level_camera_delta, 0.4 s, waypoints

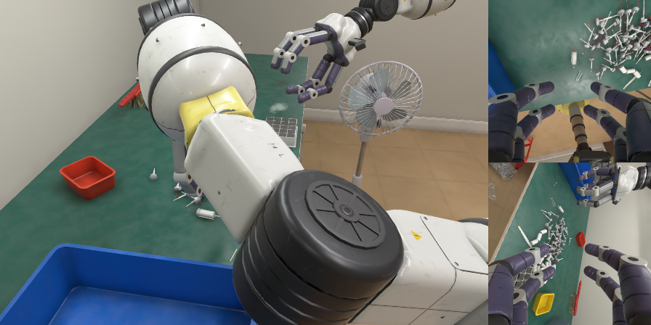R 134 411 1050, -77 50 -40, -49 -86 -13, 80, tips 29 -58 235, 29 47 235, -29 47 235, -29 -47 235. L -49 493 686, 22 97 7, 30 -13 95, 81, tips 29 60 235, 29 -47 231, -29 -47 231, -29 47 231. Camera 663, 0 56 83, 100 0 0

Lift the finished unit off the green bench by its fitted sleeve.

R472517521492522519464t500520500i500481500m500481500r500519500 L495531518500500497465t500480484i500518480m500518480r500482480
